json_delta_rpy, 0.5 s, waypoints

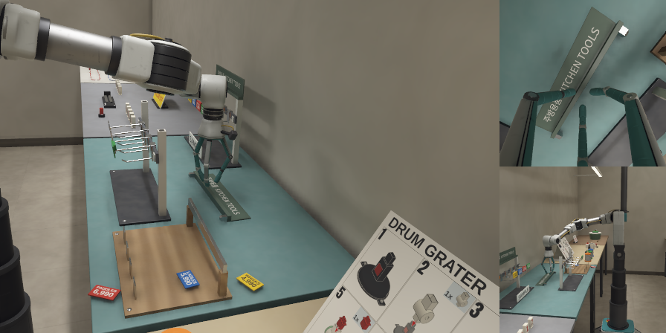R 605 102 58, 0 0 -100, -100 -4 0, 34, tips 0 -23 199, 20 12 200, -20 11 200. Base. Camera 241 -1043 589, 37 85 -37, 93 -37 9

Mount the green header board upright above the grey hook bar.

{"arm": {"position": {"x": 1.5, "y": -0.2, "z": -42.5}, "rotation": {"roll": 0.2, "pitch": -0.7, "yaw": 0.4}, "index": {"index_x": -0.2, "index_y": 0.5, "index_z": -0.1}, "middle": {"middle_x": -0.1, "middle_y": 0.0, "middle_z": -0.1}}, "base": {"forward": -0.1, "left": 0.1, "turn_left": 0.0}}
